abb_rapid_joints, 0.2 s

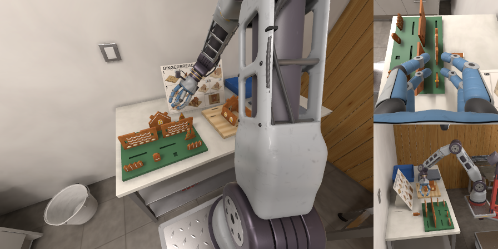R joints 16 29 105 43 68 -42, 800 15 173, -1 66 -75, 100 1 0, 21, tips 18 -18 147, 18 18 147, -18 18 147, -18 -18 147. Torso joints 406. Base. Camera 290 159 531, 67 -27 -69, -38 -93 0
MoveAbsJ [16.3,28.5,104.5,43.0,68.3,-41.5], vmax, fine, tool0;
g_MoveTo 20.7;
Set_thumb [18.4,-18.4,146.5];
Set_index [18.4,18.4,146.5];
Set_middle [-18.4,17.7,147.0];
Set_ring [-18.4,-17.9,146.5];
Set_torso [405.6];
Set_base [0.0,0.0,0.0];

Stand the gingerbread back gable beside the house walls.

MoveAbsJ [12.6,28.4,106.6,47.3,66.0,-41.5], vmax, fine, tool0;
Set_thumb [18.4,-18.5,146.4];
Set_index [18.4,18.6,146.5];
Set_ring [-18.4,-17.5,146.5];
Set_base [-0.1,0.0,0.0];
